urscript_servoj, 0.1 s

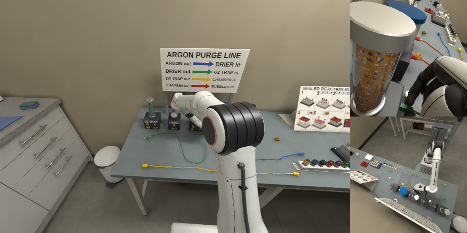R joints -17 26 93 -66 86 112, 665 22 889, 23 -4 -97, -14 -99 0, 0, tips 19 50 155, 27 77 158, 9 65 88, -15 62 78, -32 60 71. Torso joints 412. Base. Camera 27 162 1491, 79 4 -62, 6 -100 0
servoj([-0.2962, 0.4523, 1.6272, -1.1527, 1.4987, 1.9511])
rq_move(255)
set_thumb([0.019, 0.050, 0.155])
set_index([0.027, 0.077, 0.158])
set_middle([0.009, 0.065, 0.088])
set_ring([-0.015, 0.062, 0.078])
set_little([-0.032, 0.060, 0.071])
set_torso([0.412])
set_base([0.000, 0.000, 0.0000])

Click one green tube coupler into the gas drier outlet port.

servoj([-0.2923, 0.4699, 1.5983, -1.1557, 1.5015, 1.9397])
set_thumb([0.023, 0.064, 0.149])
set_index([0.030, 0.060, 0.146])
set_middle([0.009, 0.064, 0.089])
set_ring([-0.015, 0.061, 0.079])
set_little([-0.031, 0.059, 0.072])
